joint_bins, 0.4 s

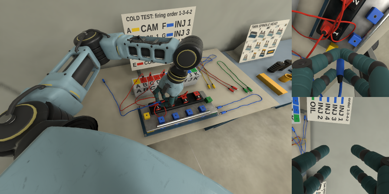R joints 72 97 -56 115 145 -35 -51, 510 -291 1238, 70 69 -21, 8 21 97, 30, tips 19 -23 131, 19 23 131, -19 23 131, -19 -23 131. L joints 89 25 -81 113 100 -105 161, 342 49 1019, -13 12 -98, -32 -95 -7, 0, tips 19 5 130, 19 -6 130, -19 -12 131, -19 12 131. Torso joints 706. Base. Head 25 58. Camera 116 27 1391, 48 22 -85, 42 -91 0

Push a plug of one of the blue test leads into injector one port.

124 128 133 128 128 128 129 69 128 128 128 128 128 128 128 128 128 128 128 128 131 118 97 118 134 157 120 0 128 128 128 128 128 128 128 128 128 128 128 128 127 128 128 128 128 128
